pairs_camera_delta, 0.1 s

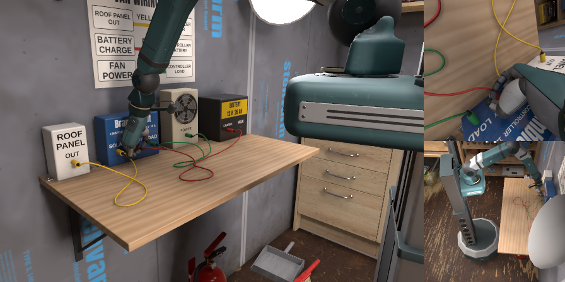R -223 29 936, 3 52 85, -55 72 -42, 0, tips 20 39 106, 19 58 107, 6 44 71. Base. Camera 322, 1 -96 -27

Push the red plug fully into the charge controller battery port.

position x=-7 y=-4 z=+7 rotation rx=+0.2 ry=+0.0 rz=+0.6 thumb thumb_x=+0 thumb_y=+17 thumb_z=-11 index index_x=+2 index_y=-17 index_z=-10 middle middle_x=+0 middle_y=+0 middle_z=-3 | base forward=+0 left=+0 turn_left=+0.0
